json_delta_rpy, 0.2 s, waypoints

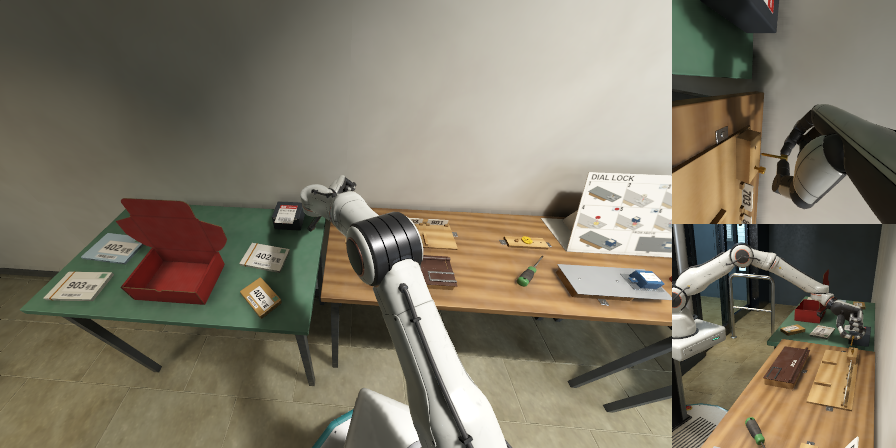R 789 381 92, 50 -66 -57, 78 62 -3, 0, tips 24 50 154, 27 79 157, 10 64 89, -15 61 80, -31 59 72. Base. Camera 19 188 741, 67 25 -69, 35 -94 0

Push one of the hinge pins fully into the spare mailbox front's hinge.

{"arm": {"position": {"x": -18.9, "y": -4.3, "z": 5.9}, "rotation": {"roll": -6.1, "pitch": 8.2, "yaw": 8.1}, "thumb": {"thumb_x": 1.6, "thumb_y": 8.5, "thumb_z": -3.5}, "index": {"index_x": 1.4, "index_y": -8.9, "index_z": -4.3}, "middle": {"middle_x": 0.0, "middle_y": 0.1, "middle_z": 0.0}, "ring": {"ring_x": -0.4, "ring_y": 0.5, "ring_z": -0.4}, "little": {"little_x": 1.1, "little_y": -0.9, "little_z": 0.0}}, "base": {"forward": 0.0, "left": -0.1, "turn_left": 0.0}}
